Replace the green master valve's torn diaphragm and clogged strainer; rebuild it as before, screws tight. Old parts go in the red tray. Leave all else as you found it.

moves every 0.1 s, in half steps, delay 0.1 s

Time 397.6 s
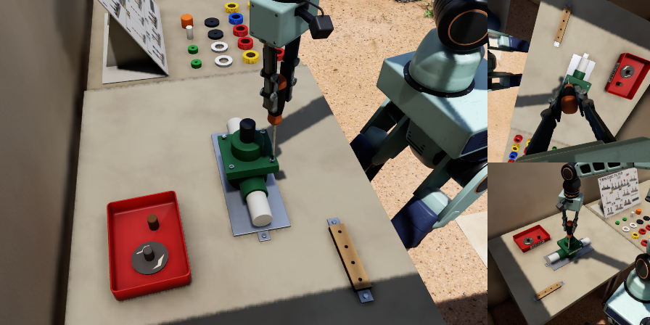C547 R516614393500600500432500427028e586513435

R500506500500612502500
R498506500502614500500
R498506500500614500500
R498506502500612500500
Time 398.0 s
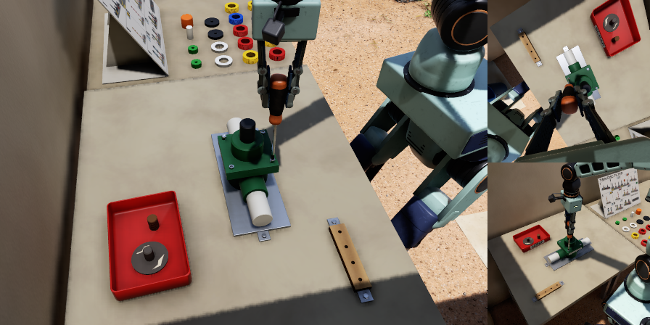C547 R516614393500600500401500511028e586512434

R500506502500612502500
R500506502502614502500
R498506502502614502500
R498506502502614500500
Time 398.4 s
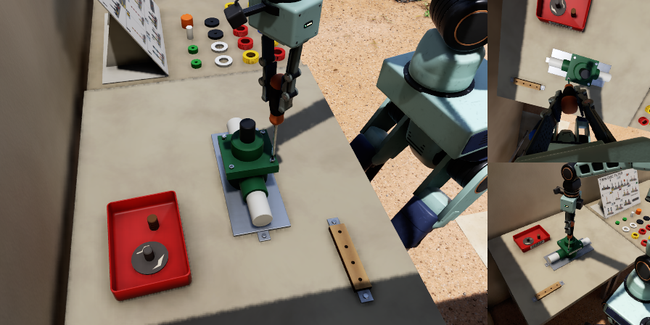C547 R516614393500600500442500581028e587512432

R500506502502612502500
R500506502502612502500
R500506502502614502500
R500506502502612500500e498500502
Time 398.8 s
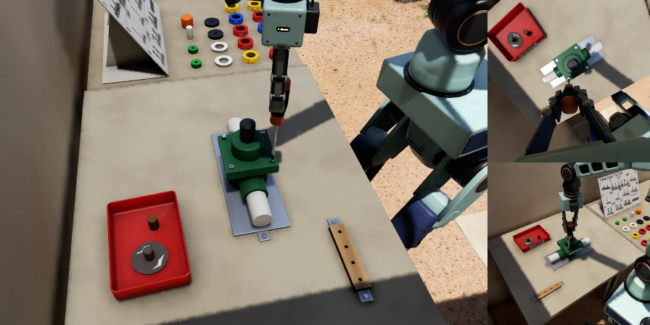C547 R516614393500600500521500598028e588512431

R502506502502614500500
R502506502502614502500
R502506502502612500500
R500506500502612500500
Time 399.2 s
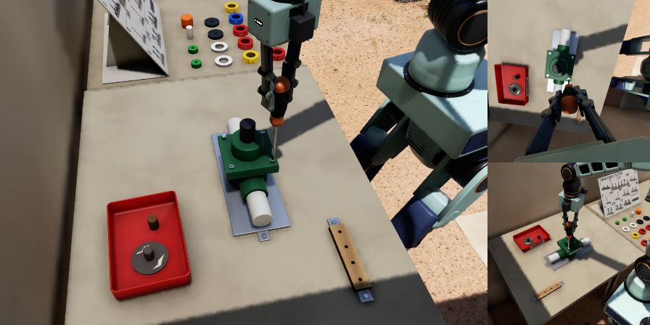C547 R516614393500600500587500549028e588512431

R500506502502614500500
R502506500502614500500
R502506500502606502500
R500506500502566500500
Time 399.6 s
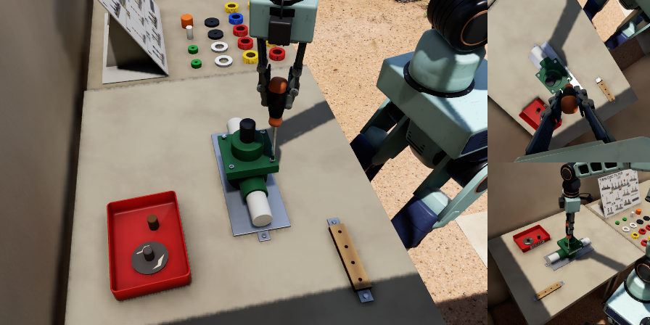C547 R516614393500600500595500469028e588512430

R500506502500524500500
hold
hold
R500496502
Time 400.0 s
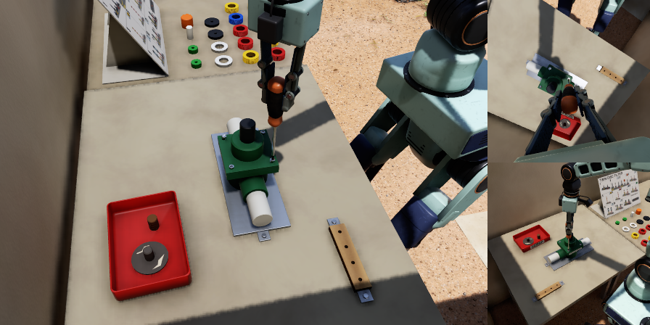C547 R516614393500600500582500443028e589512430

R500488502502492500500
R500488502500454500500
R500494500500412500500
R498500502500392498500
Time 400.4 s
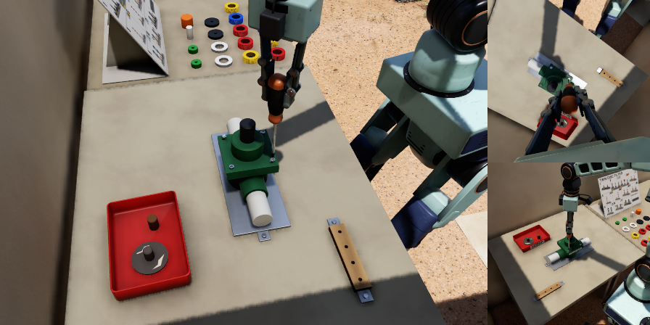C547 R516613394500600501589500455028e589512430

R498500502500390498500
R498500500500390500500
R498498500500388500500
R498498500500388500500
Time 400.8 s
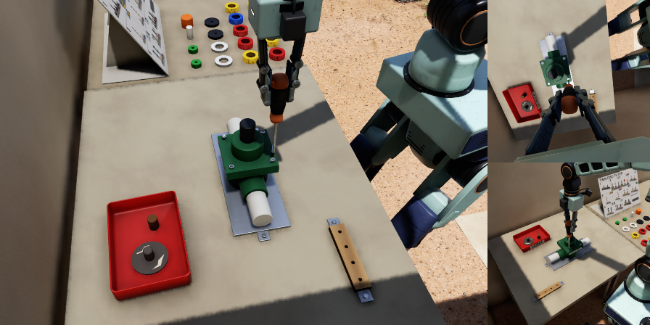C547 R516613394500600501594500534028e589512431

R498500498500388498500
R500500498500390498500
R498500498500388498500
R500500498498388498500e495500511
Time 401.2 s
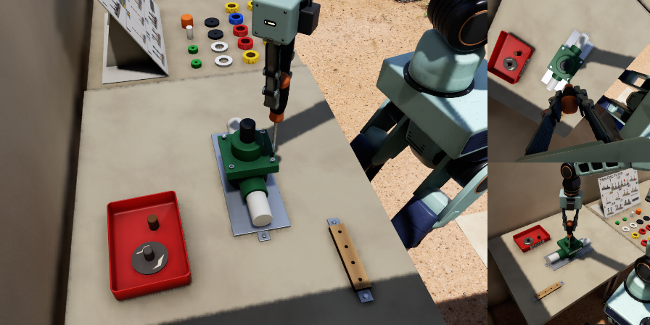C547 R515612394500600501538499593028e588512431

R500500498498390500500
R500500500500388500500
R500500498500388500500
R500500498500388500500
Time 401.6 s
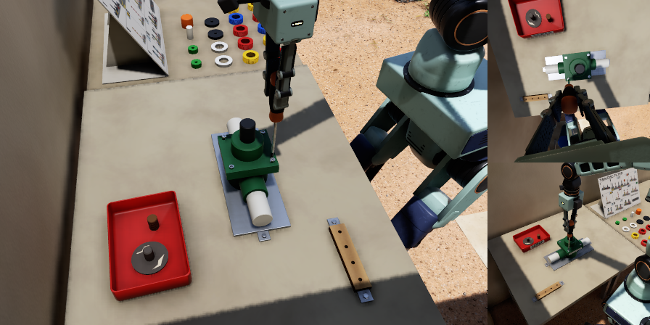C547 R515612393499600500457500590028e588512432

R502500500500390500500
R502498498500388500500
R502498498500390498500
R502500500500388498500
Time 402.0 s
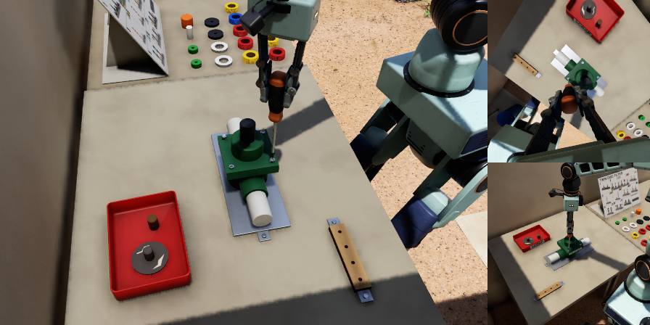C547 R516612393499600500404499528028e587512433

R502500500500390500500
R502500500500390500500
R502500500500388500500
R500500502500386500500
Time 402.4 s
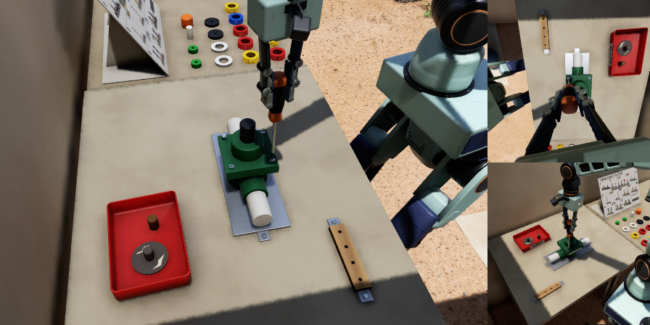C547 R516612393500600500409500458028e587512434

R502498502500396500500e495502511
R502498502500434500500
R500500500
hold
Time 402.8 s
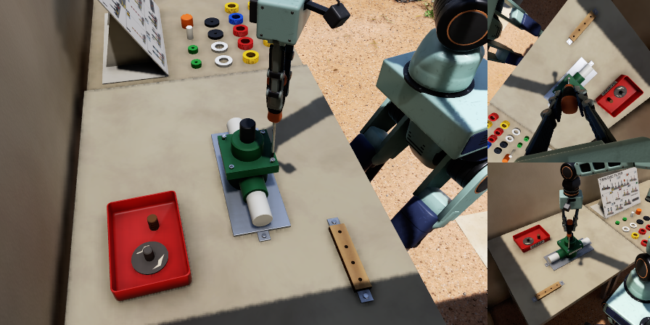C547 R516612393500600501468501405028e586512436

R500500500500500498500
hold
hold
R500508500500500502500
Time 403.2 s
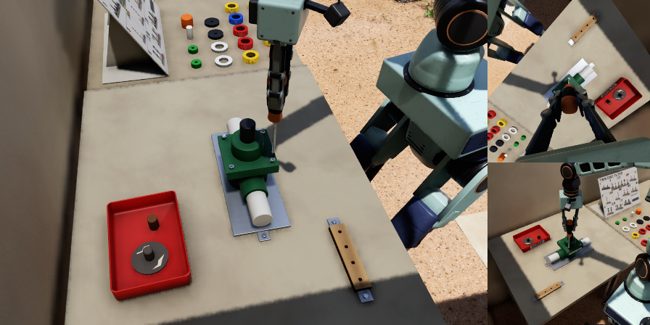C547 R516612393501600501469501405028e586513436

R500516500500508502500
R500514498500546502500
R500506500500588502500
R498508498500608502500
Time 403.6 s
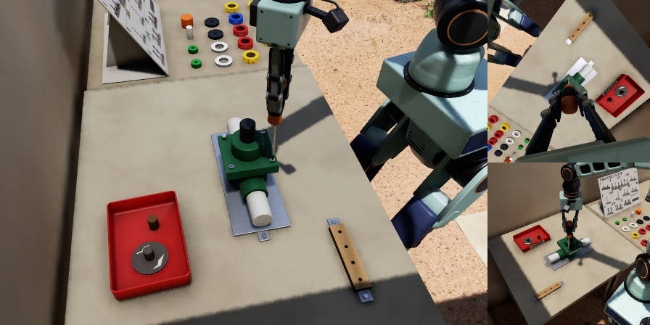C547 R516614393500600500463500407028e586513435

R498506498500612500500
R496506500500614500500
R496506500500614500500
R498506500500612502500
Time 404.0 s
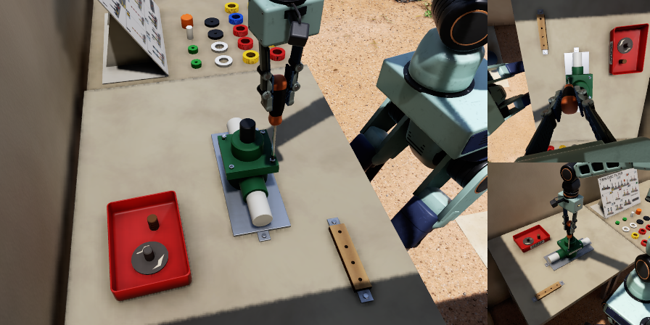C547 R516614393500600500404500471028e586513434

R498506500502612502500
R498506502502612500500
R498506504500614500500
R498506504500614502500
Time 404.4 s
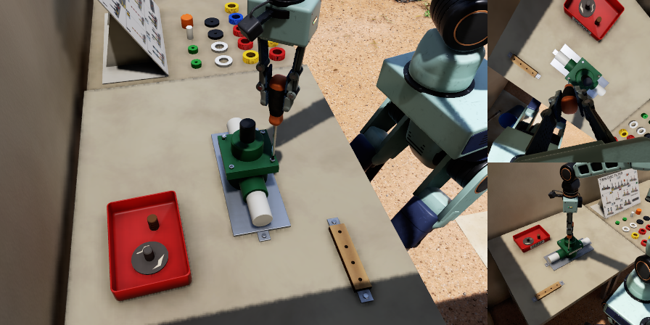C547 R516614393500600501414500550028e586513433

R500506502502612502500
R500506502502614500500
R500506504502612500500
R500506504502612500500
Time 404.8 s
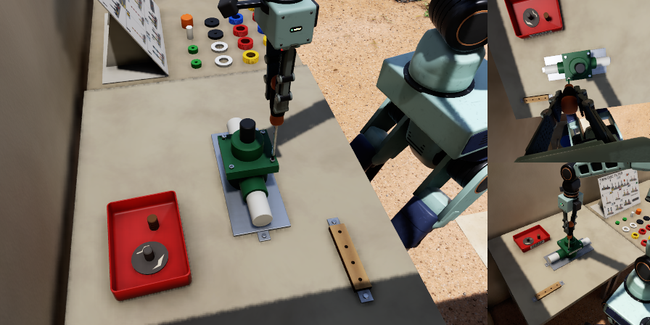C547 R516614393500600500480500598028e587512432

R502506502502614500500
R502506502502612500500
R502506502502612500500
R502506500502612500500
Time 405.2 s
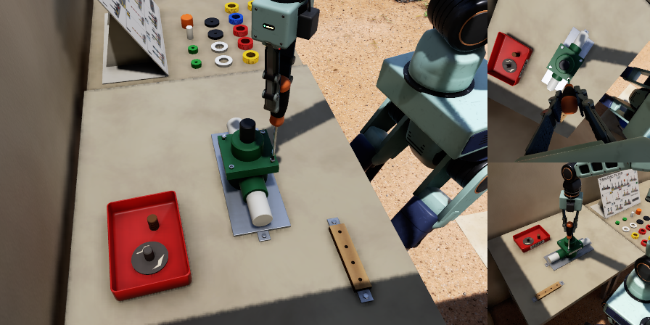C547 R516614394500600500559500581028e588512431

R502506500502614500500
R502506500502614500500
R502506500500612500500
R502506500500612500500
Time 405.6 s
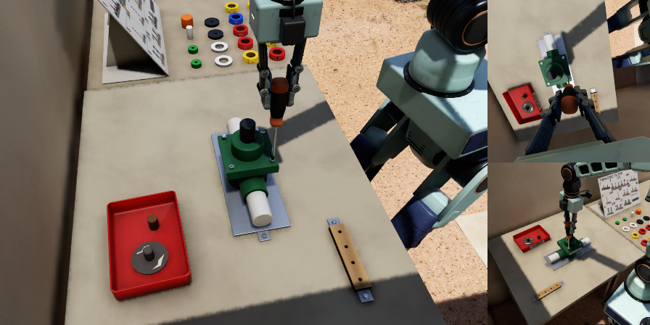C547 R516614393500600500599500510028e589512430

R502506500500606500500
R500506500500566500500
hold
hold
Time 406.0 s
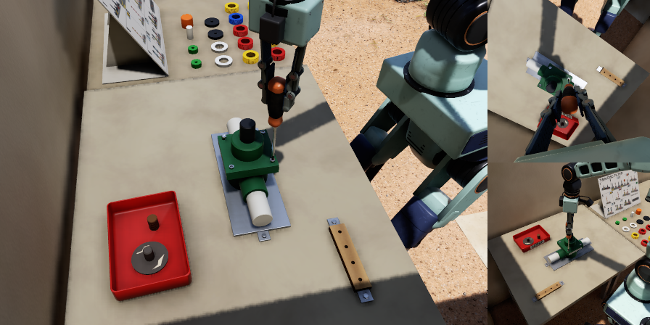C547 R516614394500600500585500447028e589512429

hold
R500496500
R500488500500494500500
R500488500500454500500
R500494500500412500500
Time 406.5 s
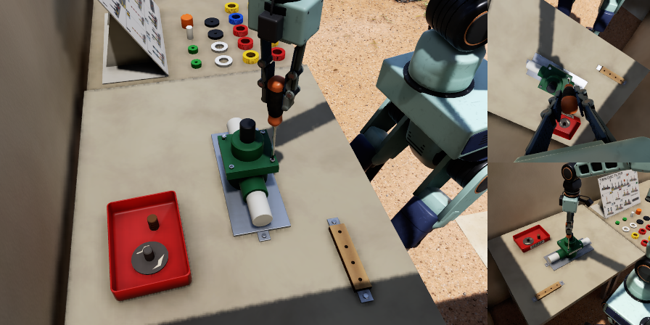C547 R516613394500600500583500444028e590512429

R498498500500394500500e493500509
R498500502500388498500
R498500502500390498500
R500500500500388500500
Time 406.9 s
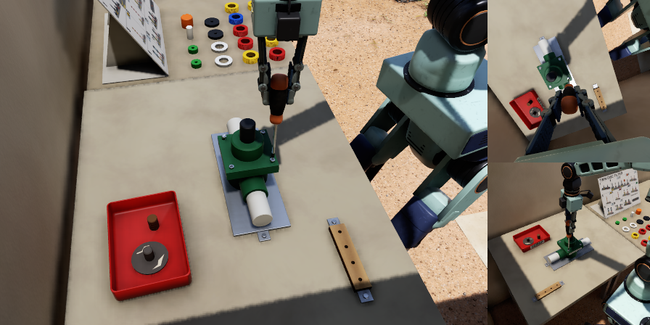C547 R516613394500600500600500503028e589512431

R500500500500388500500
R500500500500388498500
R498500498500388498500
R498500500498388498500
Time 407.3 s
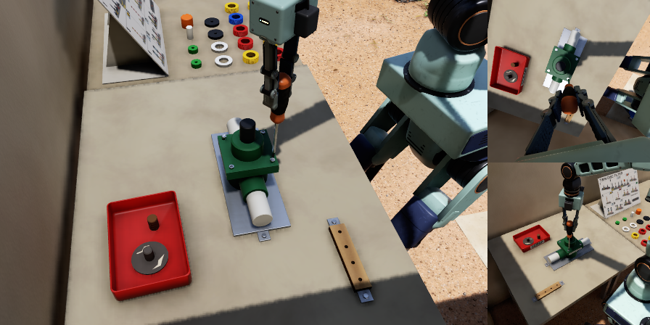C547 R516613394500600501557499582028e588512431

R500498500498388500500
R500498498500388500500
R500500498500388500500
R500502498500388498500
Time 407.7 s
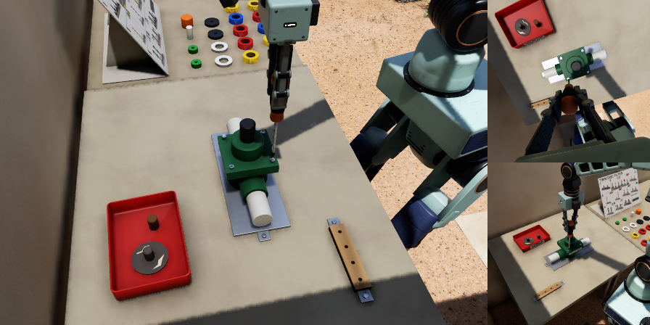C547 R516612394500600501477500597028e588512432

R500500500500388500500
R500498498500388500500
R502498500500388500500
R502500500500388500500
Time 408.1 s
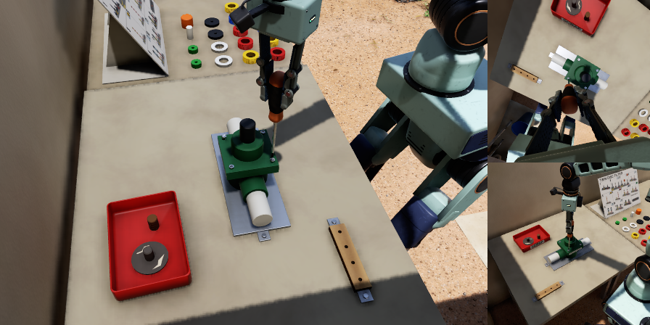C547 R516613393500600501412499548028e587512432

R502500500500388500500
R502500498500388498500
R500500498500388498500
R500498500498388500500
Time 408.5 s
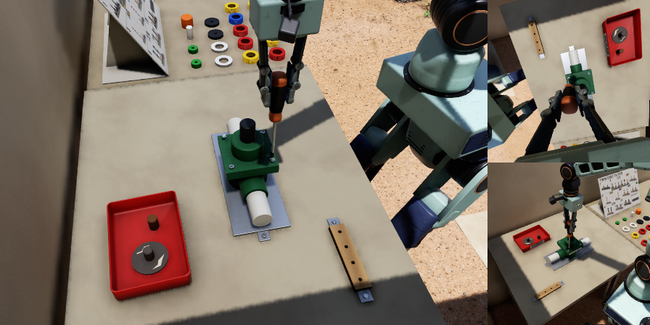C547 R516613393500600501405500468028e587512433

R502498502498388500500
R502500502500396500500e497500510
R500500500500434500500
hold
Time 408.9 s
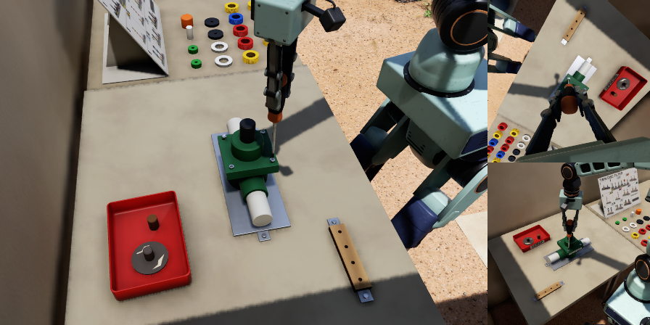C547 R516613393499600500459500409028e587512434

hold
R500500498500500500500
hold
R500508500
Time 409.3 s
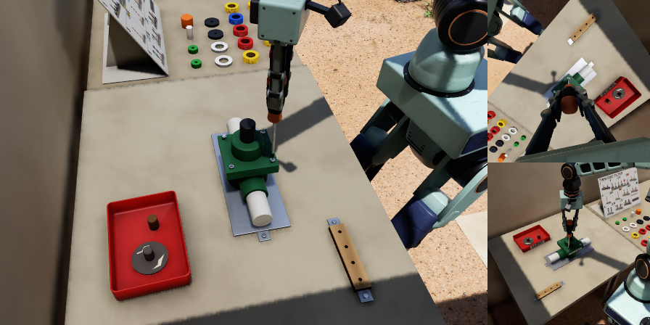C547 R516613393499600500469500405028e587512435

R500516500500506500500
R498514500500546500500
R500506498500588500500
R498508498500608500500
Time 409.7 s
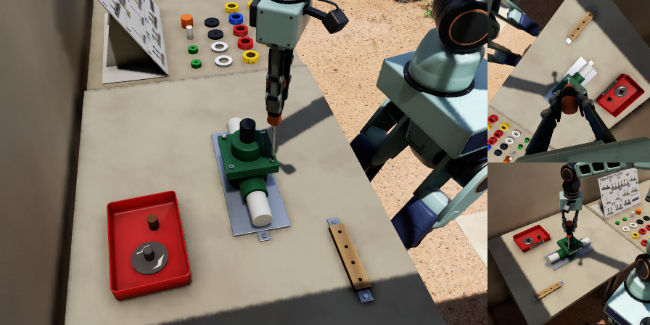C547 R516614393499600500456500410028e586512435

R498506500500612500500
R498506500500612500500
R500506500500612500500
R500506500500614500500
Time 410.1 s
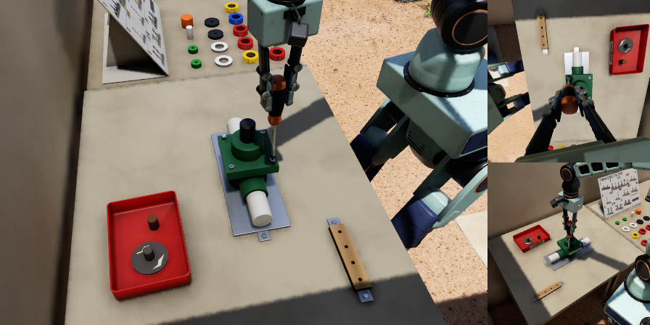C547 R516614393500600501405500470028e586512433

R498506502500612500500
R498506502500612500500
R498506500500612500500
R500506500500614502500
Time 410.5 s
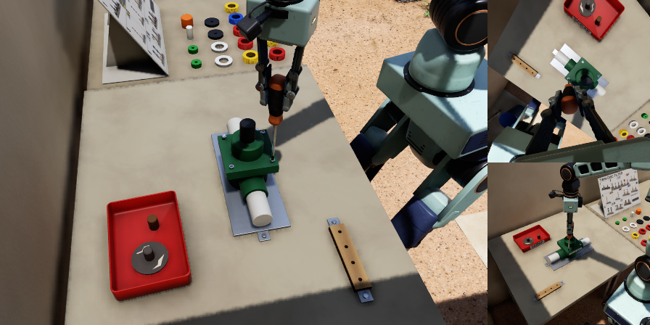C547 R516614393500600501409500541028e586512432

R500506502500614502500
R500506502500614502500
R500506502500612502500
R500506500502612502500
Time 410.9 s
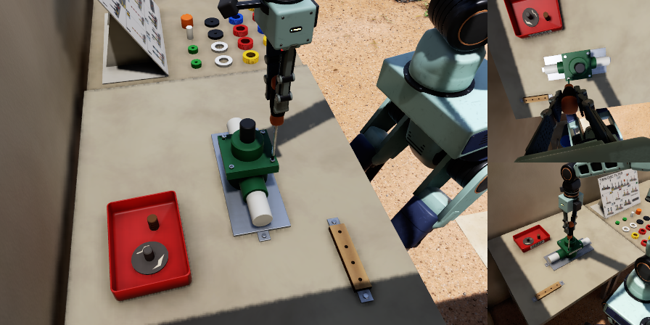C547 R516614393500600500480500598028e587512431

R500506502500612500500
R500506502500612500500
R502506500502612502500
R502506500502614502500
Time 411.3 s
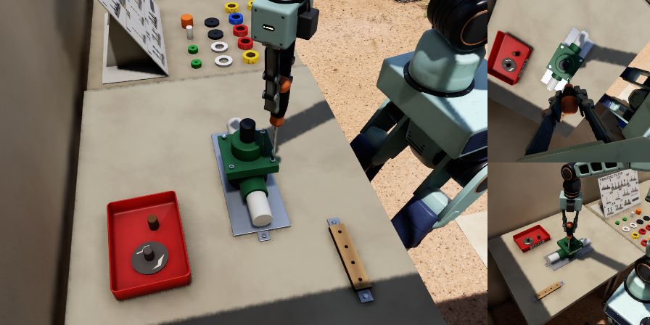C547 R516614394501600500559500581028e588512430

R500506502500612500500
R500506502500612500500
R500506500502614500500
R500506498502614502500
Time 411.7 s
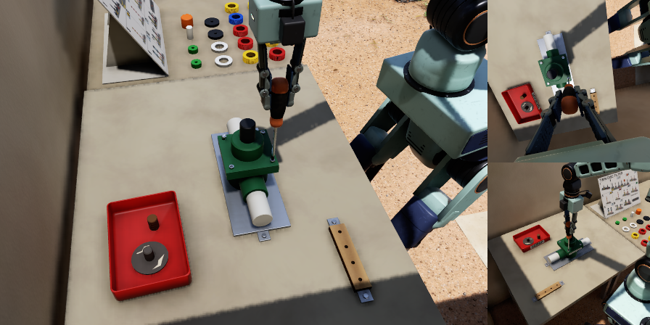C547 R516615394500600499599500511028e589512429

R500506500502604502500
R500506500500568500500
R500506502500526500500
hold
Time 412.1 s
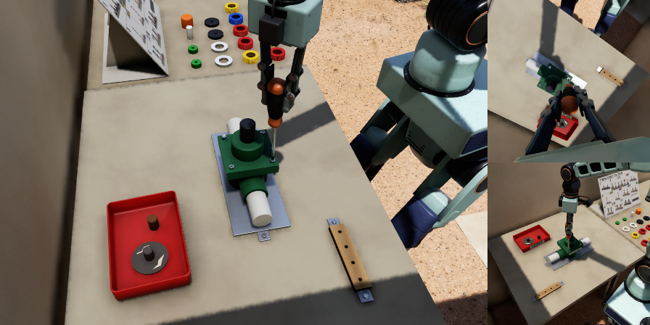C547 R516615393500600500583500444028e589512429

hold
R500496500
R500488502500492500500
R500488502500454500500
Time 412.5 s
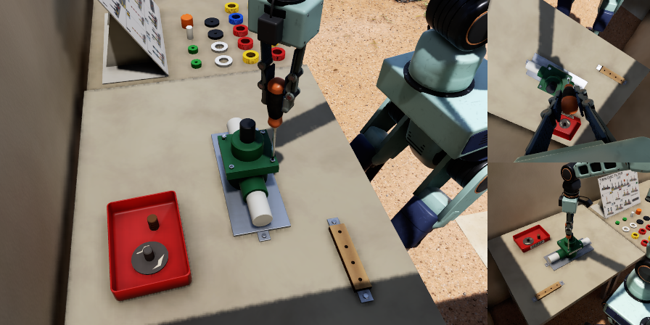C547 R516615393500600500582500443028e589512429

R500494502500412500500
R498500500500392500500e495500509
R500500500500388500500
R498500502500390498500
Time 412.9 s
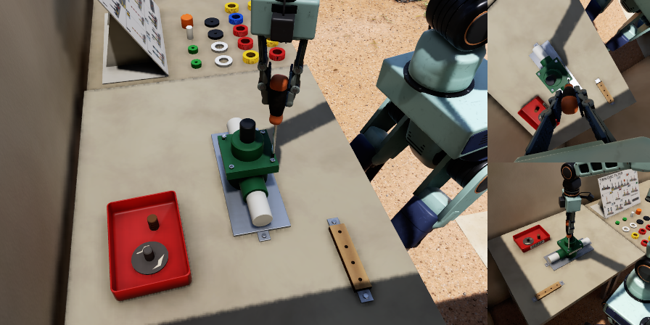C547 R516613393500600500599500483028e589512430

R500498500500390498500
R498500500500390500500
R498500500498388500500
R498500500500388498500
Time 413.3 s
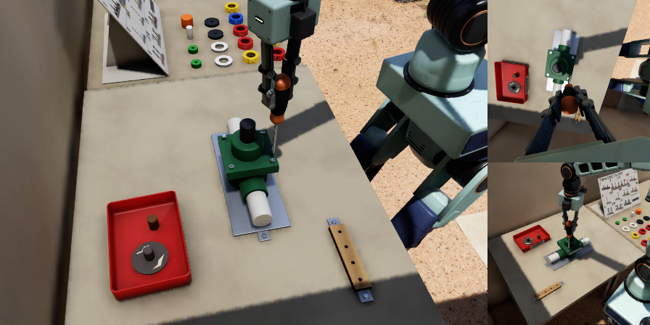C547 R516613394500600500572500569028e589512430

R498500500500386498500
R500500500500386500500
R500500500498388500500
R500498498500390500500
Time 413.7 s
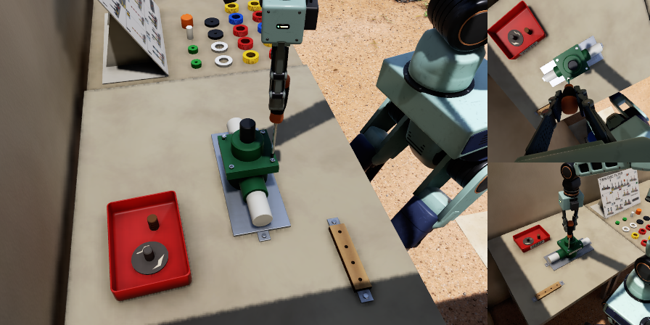C547 R516613394500600500496500600028e588512431

R498500498500388498500
R500500498500390498500
R500500500500390500500
R502498500500388500500
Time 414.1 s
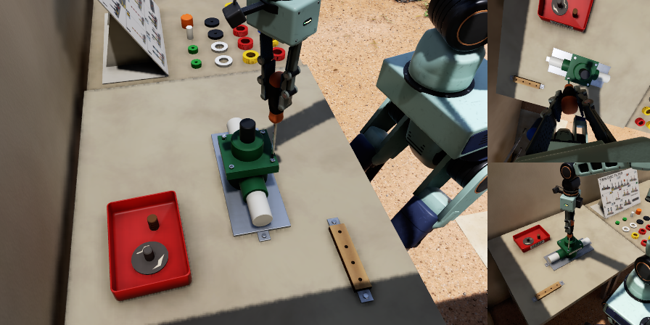C547 R515613393501600500424500565028e587512432

R502498500500388500500
R500500498500390500500
R500500498500390500500
R502500500500388498500
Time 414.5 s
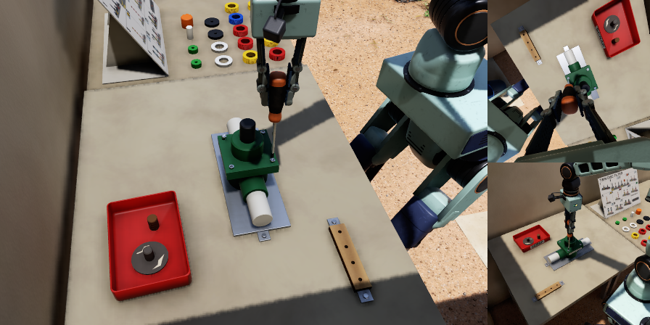C547 R516613393500600501400500498028e587512432

R502500500498388498500
R500500500498388500500e495502511
R500500500500396500500
R500498500500436500500
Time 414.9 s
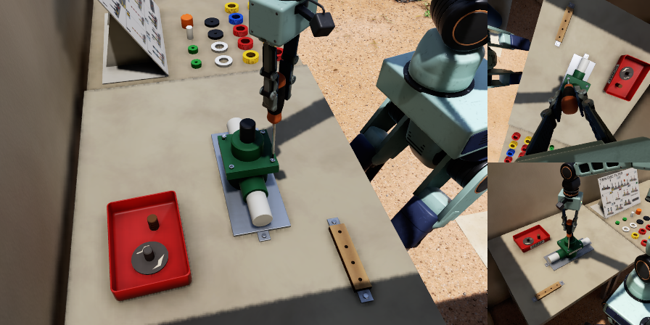C547 R516613393500600500443500418028e587512434

hold
R502500500500496500500
hold
hold
